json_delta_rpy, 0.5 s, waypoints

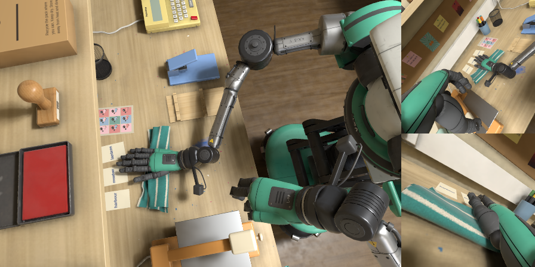R 744 1 717, 52 7 -85, 84 -21 50, 30, tips 56 104 74, 26 143 97, 5 154 102, -17 145 97, -40 123 85. L 479 160 1047, 0 0 -100, -91 42 0, 60, tips 15 -9 124, 24 -84 125, 6 -84 125, -10 -41 66, -21 -39 59. Base. Camera 613 224 1651, -5 -34 -94, -99 15 0

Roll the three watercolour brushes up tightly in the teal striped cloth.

{"right": {"position": {"x": 18.3, "y": -3.3, "z": -2.4}, "rotation": {"roll": -0.1, "pitch": -0.1, "yaw": 0.0}, "thumb": {"thumb_x": 0.1, "thumb_y": 0.0, "thumb_z": 1.0}, "index": {"index_x": -0.1, "index_y": 0.1, "index_z": -0.1}, "middle": {"middle_x": 0.1, "middle_y": 0.1, "middle_z": -0.2}, "ring": {"ring_x": -0.1, "ring_y": 0.1, "ring_z": -0.1}, "little": {"little_x": -0.3, "little_y": -0.4, "little_z": 0.3}}, "left": {"position": {"x": 1.2, "y": -0.2, "z": -0.5}, "rotation": {"roll": 0.0, "pitch": 0.1, "yaw": 0.0}, "grip": 0.63, "thumb": {"thumb_x": 0.1, "thumb_y": 0.3, "thumb_z": 0.0}, "index": {"index_x": 0.0, "index_y": -0.2, "index_z": 0.0}, "middle": {"middle_x": 0.0, "middle_y": -0.2, "middle_z": 0.0}, "ring": {"ring_x": 0.0, "ring_y": -0.1, "ring_z": 0.1}, "little": {"little_x": 0.2, "little_y": 0.0, "little_z": 0.1}}}
